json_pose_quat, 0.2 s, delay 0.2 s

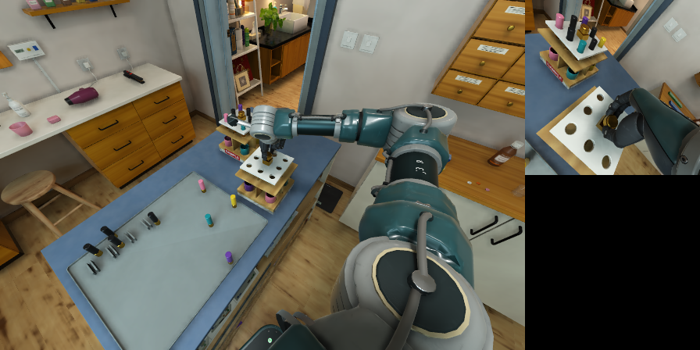R 549 -404 219, -1 5 -100, 52 -85 -5, 20, tips 18 30 124, 24 64 125, 6 67 125, -10 43 56, -22 42 51. Base. Head -39 48. Camera 161 -55 714, 50 -42 -76, -63 -78 2
{"arm": {"position": [0.549, -0.404, 0.219], "rotation": [0.025, -0.963, -0.269, 0.000], "gripper": 0.020, "thumb": [0.018, 0.030, 0.124], "index": [0.024, 0.064, 0.125], "middle": [0.006, 0.067, 0.125], "ring": [-0.010, 0.043, 0.056], "little": [-0.022, 0.042, 0.051]}, "base": [0.000, 0.000, 0.000], "head": [-0.683, 0.837]}

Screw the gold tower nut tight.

{"arm": {"position": [0.546, -0.404, 0.220], "gripper": 0.025, "thumb": [0.017, 0.028, 0.124], "index": [0.024, 0.067, 0.125], "middle": [0.006, 0.070, 0.125]}, "base": [0.000, 0.000, -0.001]}
